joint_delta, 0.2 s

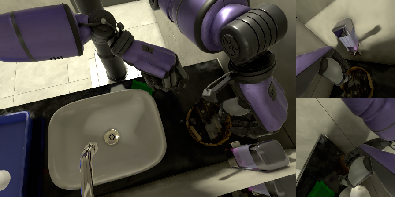R joints 59 6 -109 97 -3 -49 58, 549 255 111, 40 13 -91, 33 90 28, 62, tips 26 38 217, 41 126 219, 11 126 219, -17 70 116, -37 69 104. L joints 17 -3 5 102 -20 -89 34, 767 422 165, -2 -10 -99, -74 -66 8, 25, tips 26 -56 217, 36 -107 219, 7 -107 219, -22 -108 213, -48 -112 191. Torso joints 721. Camera 816 128 714, -36 6 -93, 24 97 -3

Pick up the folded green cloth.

R512511462553502439452499t500500500r500500500l500500500 L501492494531494460489501t500500500m500500500r500501500l500501500
